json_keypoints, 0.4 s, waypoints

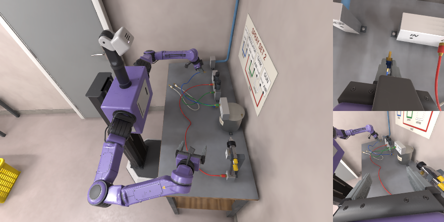R 436 -286 330, 17 89 -42, 99 -16 5, 94. L 459 565 75, 39 13 -91, 8 -99 -10, 14. Base. Camera 460 -667 1080, -19 60 -77, 98 15 -12
{"right": {"points": [416.0, -392.9, 380.8, 379.6, -276.9, 327.4, 492.0, -295.2, 332.6]}, "left": {"points": [411.7, 549.2, 183.9, 460.3, 547.5, 72.9, 457.5, 581.7, 76.5]}, "base": [0.0, 0.0, 0.000]}

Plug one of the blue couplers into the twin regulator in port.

{"right": {"points": [416.0, -392.9, 380.7, 379.6, -276.9, 327.3, 492.0, -295.2, 332.5]}, "left": {"points": [434.8, 519.3, 175.6, 481.8, 524.8, 64.8, 480.1, 544.7, 67.0]}}
